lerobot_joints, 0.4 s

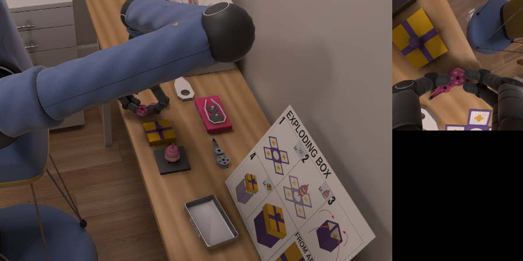R joints 117 12 -109 135 -63 10 58, 458 57 24, 0 1 -100, -89 46 0, 25, tips 0 -25 158, 15 22 160, -15 22 160. Torso joints 521. Base. Camera 289 -1235 1239, 18 68 -71, 98 -20 6
{"j1.pos": 116.9, "j2.pos": 11.6, "j3.pos": -108.5, "j4.pos": 134.6, "j5.pos": -62.5, "j6.pos": 9.8, "j7.pos": 58.3, "grip.pos": 16, "thumb_x.pos": 0.0, "thumb_y.pos": -25.1, "thumb_z.pos": 158.2, "index_x.pos": 15.2, "index_y.pos": 22.3, "index_z.pos": 159.6, "middle_x.pos": -15.2, "middle_y.pos": 22.0, "middle_z.pos": 159.6, "t1.pos": 521.0, "forward.pos": 0.0, "left.pos": 0.0, "turn_left.pos": 0.0}

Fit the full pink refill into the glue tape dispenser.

{"j1.pos": 120.9, "j2.pos": 14.0, "j3.pos": -106.3, "j4.pos": 133.5, "j5.pos": -63.5, "j6.pos": 16.0, "j7.pos": 50.8, "grip.pos": 7, "thumb_x.pos": 0.0, "thumb_y.pos": -20.2, "thumb_z.pos": 156.3, "index_x.pos": 15.2, "index_y.pos": 18.3, "index_z.pos": 158.5, "middle_x.pos": -15.2, "middle_y.pos": 18.0, "middle_z.pos": 158.6, "t1.pos": 521.3, "forward.pos": 0.0, "left.pos": 0.1, "turn_left.pos": 0.0}
